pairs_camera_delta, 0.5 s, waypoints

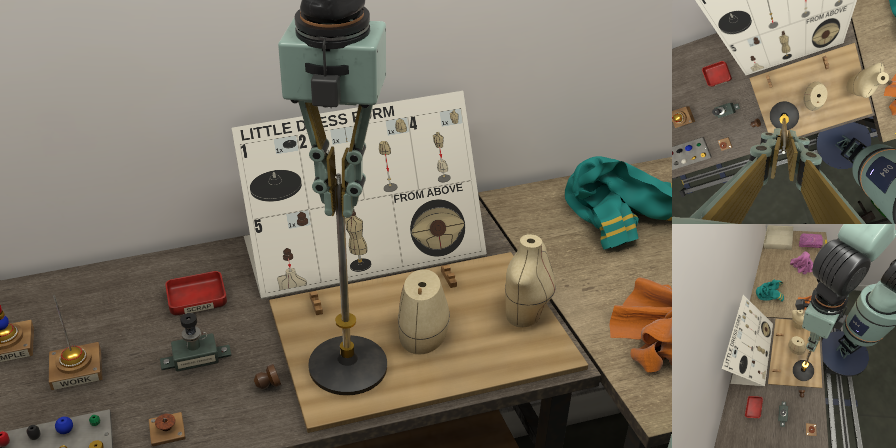R 5 -37 1197, 4 81 58, 98 9 -18, 11. Camera 1009, -4 -81 -59

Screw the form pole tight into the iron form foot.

position x=+0 y=+0 z=-1 rotation rx=+2.1 ry=+37.6 rz=+27.3 grip=-11
